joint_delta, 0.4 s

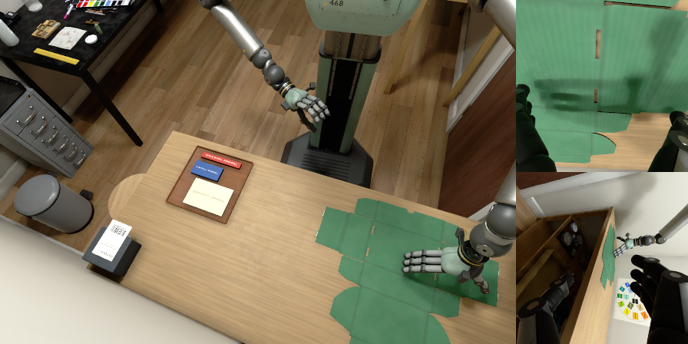R joints -34 55 -45 125 8 10 9, 247 -56 906, 53 80 -27, 14 23 96, 86, tips 0 -53 145, 23 51 147, 0 51 147, -23 51 147. L joints 81 40 -118 60 -45 6 21, 656 388 841, 21 -2 -98, 10 100 0, 126, tips 0 102 126, 23 -100 130, 0 -101 130, -23 -101 130. Torso joints 835. Base. Camera 915 12 1774, -43 -22 -88, -29 95 -9

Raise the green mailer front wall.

R483418468404533602451501t500500500i500501500m500501500r500501500 L463474501449525510491500t500500500i500498498m500500499r500500499 B500500500
